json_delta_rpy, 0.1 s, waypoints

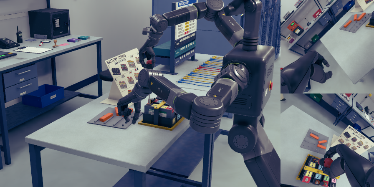R 497 -89 308, -29 6 -96, 94 -19 -30, 28, tips 13 26 124, 24 68 125, 6 70 126, -10 42 56, -22 42 51. L 367 371 201, 0 0 -100, -99 17 0, 6, tips 16 -32 124, 16 -62 126, 6 -43 74, -10 -40 66, -22 -39 59. Base. Camera -306 1658 792, 42 -85 -31, -90 -44 0

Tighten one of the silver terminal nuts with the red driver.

{"right": {"position": {"x": -0.6, "y": 0.4, "z": -0.9}, "rotation": {"roll": 0.1, "pitch": 0.6, "yaw": 2.5}, "grip": 0.14, "thumb": {"thumb_x": 0.5, "thumb_y": 4.3, "thumb_z": -1.1}, "index": {"index_x": -0.5, "index_y": -1.8, "index_z": -0.6}, "middle": {"middle_x": -0.3, "middle_y": -2.0, "middle_z": -0.6}, "ring": {"ring_x": 0.3, "ring_y": -0.2, "ring_z": 0.3}, "little": {"little_x": 0.3, "little_y": 0.0, "little_z": -0.1}}, "left": {"position": {"x": -0.5, "y": 0.5, "z": -0.1}, "thumb": {"thumb_x": -0.2, "thumb_y": 0.2, "thumb_z": 0.0}, "index": {"index_x": -0.1, "index_y": 0.1, "index_z": 0.0}, "middle": {"middle_x": -0.1, "middle_y": 0.0, "middle_z": 0.1}, "little": {"little_x": 0.5, "little_y": -0.1, "little_z": -0.7}}, "base": {"forward": 0.2, "left": 0.4, "turn_left": 0.0}}
